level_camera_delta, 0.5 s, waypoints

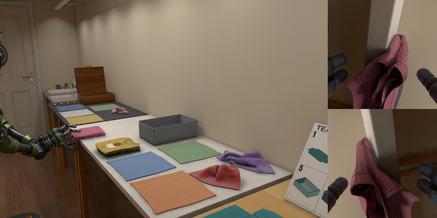R -563 537 1652, 82 18 55, -19 98 -3, 91, tips 0 -55 146, 12 53 147, -12 53 147. L -621 537 1753, 89 18 43, 12 -98 15, 91, tips 0 55 145, 12 -54 147, -12 -53 147. Base. Camera 538, -1 21 98, 100 3 0

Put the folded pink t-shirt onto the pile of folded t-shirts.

R500498500500500499488t500510500i500492500m500492500 L501498500501500499488t500490500i500508500m500507500 B500500500
